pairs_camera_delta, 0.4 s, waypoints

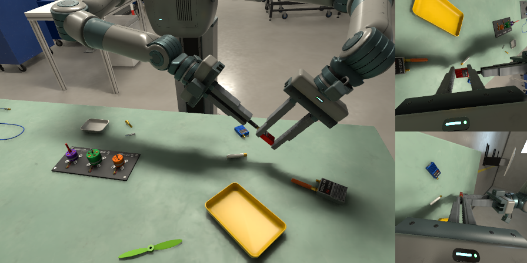R 120 -36 611, 78 62 4, 48 -55 -69, 8. L 175 15 594, -51 60 61, -78 -62 -4, 39. Camera 481, -5 -77 -64

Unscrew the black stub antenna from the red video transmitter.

R: position x=-1 y=-1 z=-1 rotation rx=-48.6 ry=-38.6 rz=-2.9 grip=-8 | L: position x=+0 y=+0 z=+0 rotation rx=+0.0 ry=+0.1 rz=+0.0 grip=-10
